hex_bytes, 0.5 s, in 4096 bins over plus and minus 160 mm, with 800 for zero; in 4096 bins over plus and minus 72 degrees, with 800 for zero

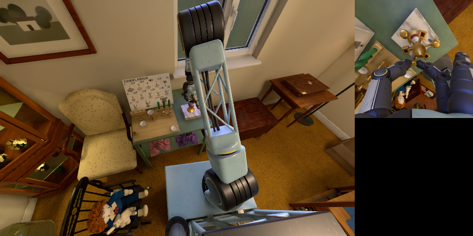R 98 755 721, 2 100 -3, 85 -3 -53, 10, tips 0 -18 175, 30 107 171, 0 15 177, -30 99 175. Base. Head -7 54. Camera 1740, 0 81 58, 100 0 0

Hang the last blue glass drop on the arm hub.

800800800800800800E2680078381680080080080088C825800800800800800800800800
